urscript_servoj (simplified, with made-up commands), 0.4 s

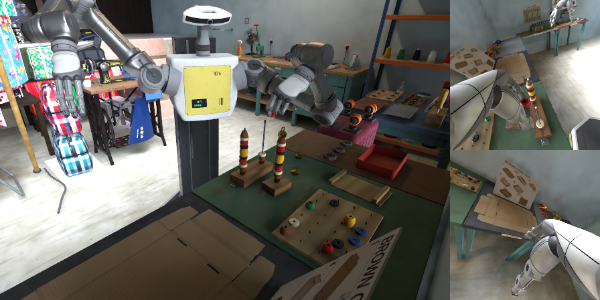R joints 29 147 -46 117 -33 34 162, 424 -473 1079, 0 0 -100, 100 0 0, 104, tips 9 -10 133, 25 112 135, 7 113 135, -11 113 131. L joints 56 44 -14 123 97 -95 31, 518 102 1022, -30 -20 -93, -56 83 0, 11, tips 17 -33 122, 18 -70 123, 7 -49 67, -11 -46 60. Torso joints 582. Base. Camera 1252 -339 1305, -84 31 -44, 34 94 1
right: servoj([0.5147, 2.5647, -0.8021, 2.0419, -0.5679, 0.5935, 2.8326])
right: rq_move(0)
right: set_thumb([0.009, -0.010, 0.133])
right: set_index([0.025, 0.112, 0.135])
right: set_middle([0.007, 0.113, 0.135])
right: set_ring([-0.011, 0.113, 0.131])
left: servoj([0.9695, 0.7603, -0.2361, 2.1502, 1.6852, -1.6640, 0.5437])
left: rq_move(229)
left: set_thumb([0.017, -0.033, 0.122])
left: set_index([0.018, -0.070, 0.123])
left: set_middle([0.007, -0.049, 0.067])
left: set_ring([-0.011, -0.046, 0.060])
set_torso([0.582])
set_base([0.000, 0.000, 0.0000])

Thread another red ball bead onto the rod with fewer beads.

left: rq_move(255)
left: set_thumb([0.017, -0.038, 0.121])
left: set_index([0.019, -0.063, 0.121])
left: set_middle([0.007, -0.048, 0.068])
left: set_ring([-0.011, -0.045, 0.061])
set_base([0.000, 0.000, -0.0003])
